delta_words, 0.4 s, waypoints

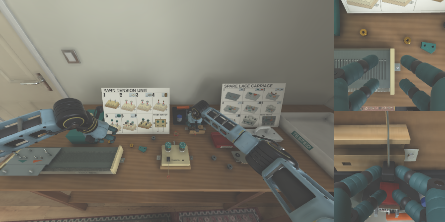R 170 550 527, 1 91 42, -100 1 0, 14, tips 19 -16 131, 19 14 132, -19 11 131, -19 -12 131. L -267 414 308, 0 94 34, 100 1 -1, 27, tips 18 22 131, 19 -22 131, -19 -22 131, -19 22 131. Base. Head 0 40. Camera 598, 0 65 76, 100 0 0

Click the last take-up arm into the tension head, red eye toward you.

R right 0 close 1t500499500i500499499m500494500r500506500 L right 0 close 1t500500500i500500500m500500500r500500500 B500500500
